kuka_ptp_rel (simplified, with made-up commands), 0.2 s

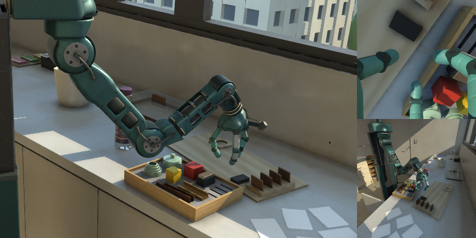R joints -4 33 95 10 -90 168, 586 58 967, -2 0 -100, -94 -34 2, 53, tips 0 -36 153, 30 17 153, -30 17 152. Torso joints 695. Base. Camera -145 -1353 1663, 34 87 -35, 94 -34 7

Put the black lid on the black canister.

PTP_REL {A1 0.59, A2 3.92, A3 -9.08, A4 -0.52, A5 5.74, A6 0.07}
GRIP(55.9)
